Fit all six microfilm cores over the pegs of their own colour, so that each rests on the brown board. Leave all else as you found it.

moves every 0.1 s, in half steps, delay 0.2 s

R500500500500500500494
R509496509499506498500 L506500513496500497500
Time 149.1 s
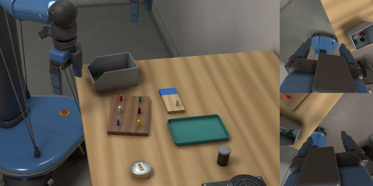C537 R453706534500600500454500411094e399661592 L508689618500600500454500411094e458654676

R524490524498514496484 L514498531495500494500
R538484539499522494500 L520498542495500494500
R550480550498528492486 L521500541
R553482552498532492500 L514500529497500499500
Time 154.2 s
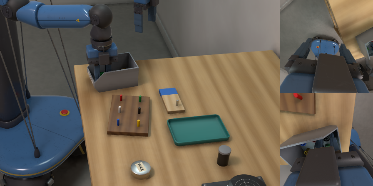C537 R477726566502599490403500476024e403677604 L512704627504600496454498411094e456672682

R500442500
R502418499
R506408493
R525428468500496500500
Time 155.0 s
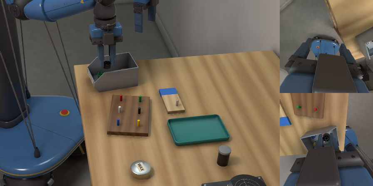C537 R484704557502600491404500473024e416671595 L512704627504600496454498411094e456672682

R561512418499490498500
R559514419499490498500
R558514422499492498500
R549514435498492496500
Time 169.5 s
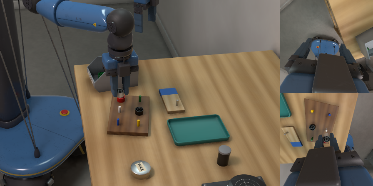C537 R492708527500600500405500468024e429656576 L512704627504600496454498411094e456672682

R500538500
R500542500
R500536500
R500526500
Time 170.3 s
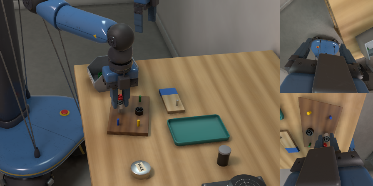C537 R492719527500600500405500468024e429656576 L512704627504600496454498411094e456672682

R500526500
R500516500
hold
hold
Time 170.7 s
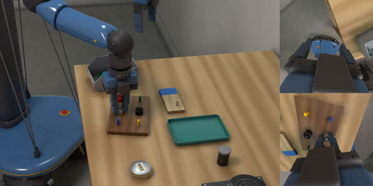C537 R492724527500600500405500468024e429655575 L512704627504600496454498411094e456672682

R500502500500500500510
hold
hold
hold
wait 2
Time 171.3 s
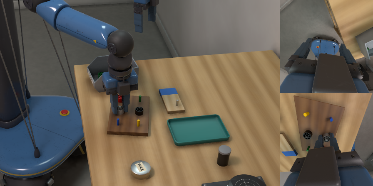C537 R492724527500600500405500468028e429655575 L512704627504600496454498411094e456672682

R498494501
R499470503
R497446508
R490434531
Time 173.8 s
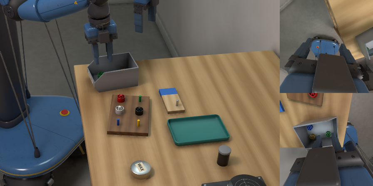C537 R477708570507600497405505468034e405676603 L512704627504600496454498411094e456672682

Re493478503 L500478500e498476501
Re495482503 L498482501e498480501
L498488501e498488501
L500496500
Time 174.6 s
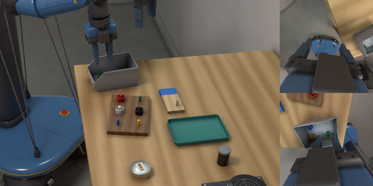C537 R477708570507600497405505468034e403672603 L512699627504600496454498411094e456667682

R487530537506500513500
R489560529504500509500
R496580515
R499568507
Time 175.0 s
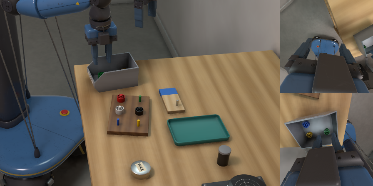C537 R475715576500600500405500468034e402672605 L512699627504600496454498411094e456667682

R498546501500500500500
R498524501
R500506500
hold
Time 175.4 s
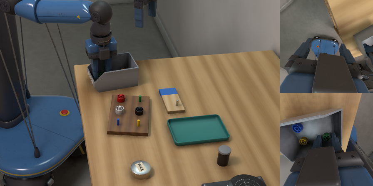C537 R475727577500600500405500468034e401673606 L512699627504600496454498411094e456667682

R500498500500500500486
hold
hold
hold
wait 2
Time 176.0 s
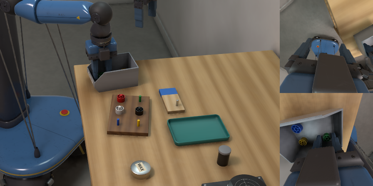C537 R475726577500600500405500468024e401673606 L512699627504600496454498411094e456667682

R500494500
R500472500500500500495
R499446498
R500422496
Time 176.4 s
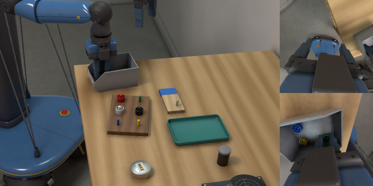C537 R475724577500600500405500468024e401673605 L512699627504600496454498411094e456667682

R507412490500500500500
R526426470499500498500
R545452450498500496500
R559478437500500500500
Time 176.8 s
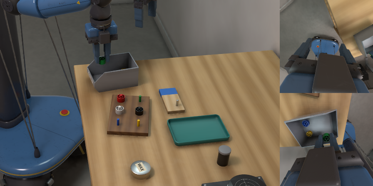C537 R477707573501600500405501468024e406671603 L512699627504600496454498411094e456667682

R564496430502500504500
R568502428 L500500500
R568504428
R566508429
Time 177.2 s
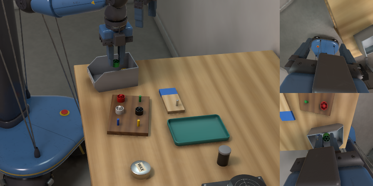C537 R491705558500600501405500468024e421662593 L512699627504600496454498411094e456667682

R563512433
R553514444
R540512459
R521506479
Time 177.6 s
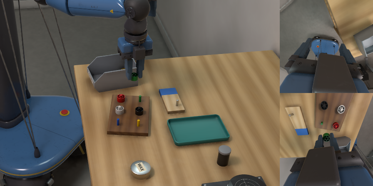C537 R505707544500600501405500468024e435649583 L512699627504600496454498411094e456667682

hold
hold
hold
R500518500
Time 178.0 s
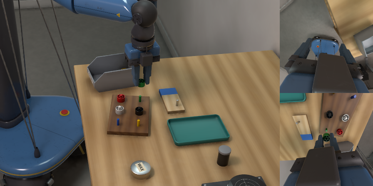C537 R507708541500600500405500468024e438646581 L512699627504600496454498411094e456667682

R500538500
R500542500
R500536500
R499526503
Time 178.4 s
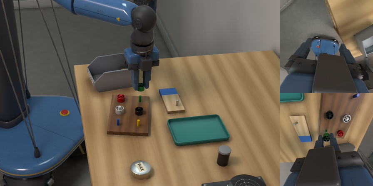C537 R507715541500600500405500468024e438645580 L512699627504600496454498411094e456667682

R499516503
R500514500
R500516500
R498524501
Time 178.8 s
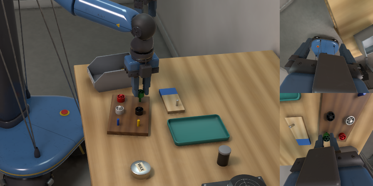C537 R507719541500600500405500468024e439644580 L512699627504600496454498411094e456667682

R500526500
R500516500
hold
hold
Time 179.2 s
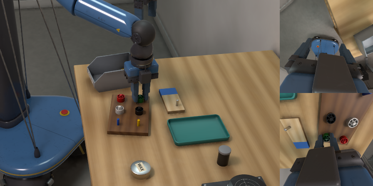C537 R507724541500600500405500468024e441642579 L512699627504600496454498411094e456667682

R498500501500500500510
R500500500500500500506
hold
hold
R500482500
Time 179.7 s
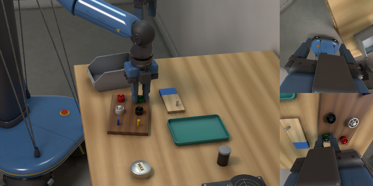C537 R507724542500600500405500468034e441642579 L512699627504600496454498411094e456667682

R499454503500498500500
R493438514499490498500
R484436532496480495500
R477446546495472494500
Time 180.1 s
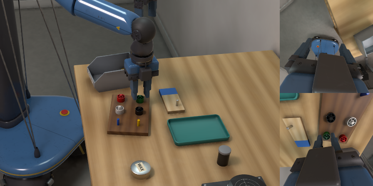C537 R507717542501600500406501466030e437647581 L512699627504600496454498411094e456667682

R476462553495466494500
R476478553495464494500
R476490553493466494500
R475498551493466494500
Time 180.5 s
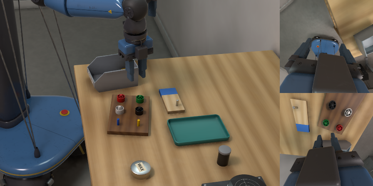C537 R503707552506600497416504446030e427659590 L512699627504600496454498411094e456667682

R474502554493464494500
R476502553491466495500
R476502553491466495500
R478502548492468497500
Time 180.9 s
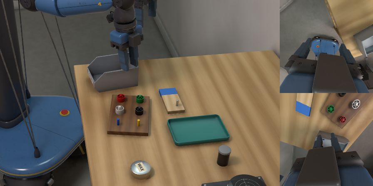C537 R497707564512599493433503426030e417666599 L512699627504600496454498411094e456667682

R482502537494476496500
R488502526496484497500
hold
R499500503
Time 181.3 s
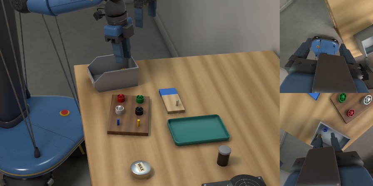C537 R493707573517598490450500413030e409670604 L512699627504600496454498411094e456667682

hold
hold
R505526497503500505497
R511554495504500509500
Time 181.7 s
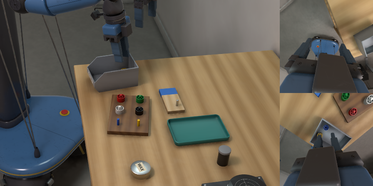C537 R493707574517598491452500412030e409670604 L512699627504600496454498411094e456667682

R513570494505500511500
R511574495507500510500
R507560497
R502538499501500502500
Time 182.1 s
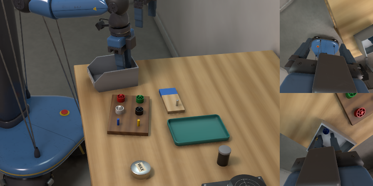C537 R495721573509599495452500412027e414668602 L512699627504600496454498411094e456667682

R498518501
hold
hold
R500498500500500500493
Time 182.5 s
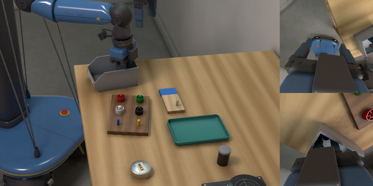C537 R495727573508600495452500412027e415667602 L512699627504600496454498411094e456667682

hold
hold
hold
hold
hold
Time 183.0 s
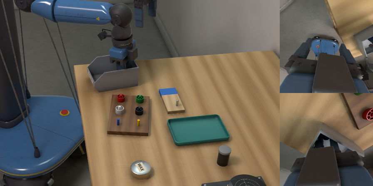C537 R495727573508600495452500412024e415667602 L512699627504600496454498411094e456667682

R500496500500500500495
R500474500
R498446501
R491424504
R485414501500498500500
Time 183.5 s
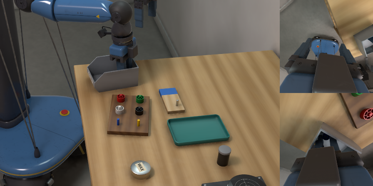C537 R495721573509600495452500412024e415668602 L512699627504600496454498411094e456667682

R485426474500488500500
R489450443501478502500
R493476424501472502500
R495498414501468502500
